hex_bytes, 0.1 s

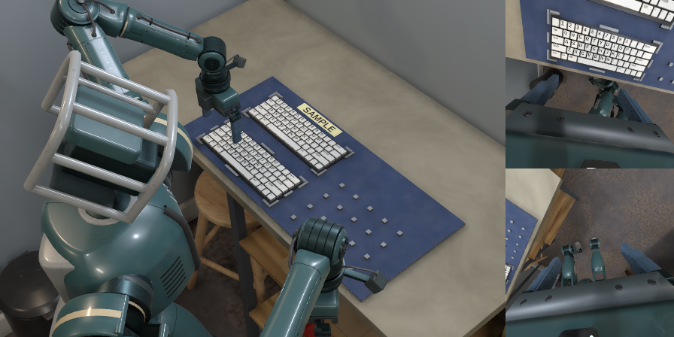R 36 1107 699, 0 100 0, -5 0 -100, 110. L -164 1243 1327, 0 100 0, 61 0 -79, 110. Base. Camera 1395, -5 72 69, 100 7 0

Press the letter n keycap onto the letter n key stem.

done
